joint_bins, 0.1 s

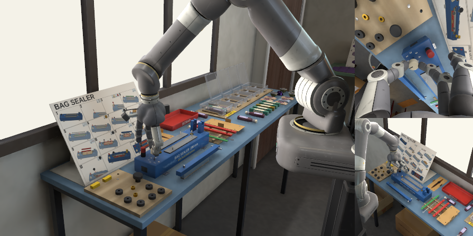R joints -25 36 -25 106 1 51 32, 577 24 95, -4 -8 -100, 62 -79 4, 22, tips 0 -24 175, 30 94 177, 0 20 177, -30 94 177. Torso joints 770. Base. Camera 196 1032 595, 27 -90 -34, -96 -29 3

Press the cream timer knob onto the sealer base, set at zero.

127 130 128 127 127 129 129 11 128 128 128 128 128 128 128 128 128 128 128 128 128 128 128 128
